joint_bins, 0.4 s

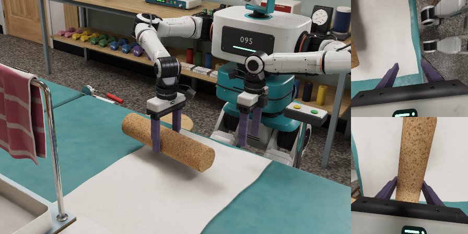R joints 100 13 -105 71 -76 82 -28, 534 -57 78, -1 0 -100, 99 -10 -1, 79. L joints 108 40 -106 128 -82 78 -5, 338 135 82, 1 0 -100, -100 0 -1, 77. Torso joints 212. Base. Camera 1502 666 775, -73 -52 -45, -59 81 2

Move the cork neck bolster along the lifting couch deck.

116 90 130 91 126 128 114 119 128 128 128 128 128 128 128 153 128 128 128 128
